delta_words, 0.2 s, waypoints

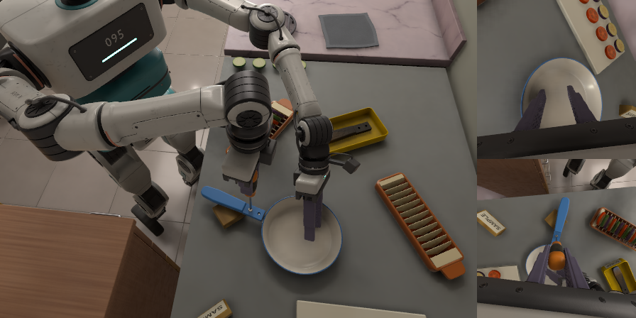R -3 581 283, 0 100 1, 35 -1 94, 28. L 153 764 238, 5 81 -58, -45 -50 -74, 48. Base. Camera 798, -4 86 50, 100 4 0

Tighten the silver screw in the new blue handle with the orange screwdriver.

R right 1 down 1 near 1 ccw 28 close 28 L left 1 down 9 away 1 tipaway 0 open 1 B500500500
